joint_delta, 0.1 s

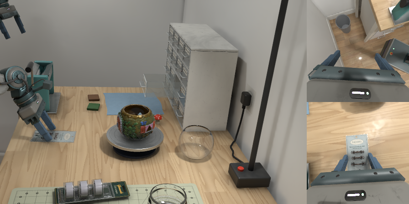R joints -18 2 114 -21 -76 51, 393 -328 17, 34 -37 -87, -75 -67 0, 62. L joints 36 14 72 37 -99 113, 704 288 177, 17 -40 -90, -93 -37 -1, 110. Torso joints 840. Camera -300 -1219 614, 75 53 -39, 60 -80 7

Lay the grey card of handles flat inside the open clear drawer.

R500500500500500500496
